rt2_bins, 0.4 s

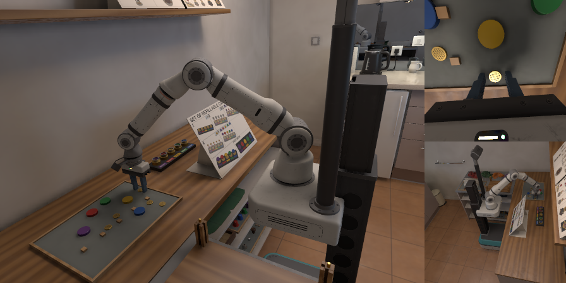R 624 243 21, 0 0 -100, 100 3 0, 39. Base. Camera -135 900 625, 47 -79 -40, -87 -48 -8

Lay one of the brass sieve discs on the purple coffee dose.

0 128 128 127 128 128 128 207 128 128 128
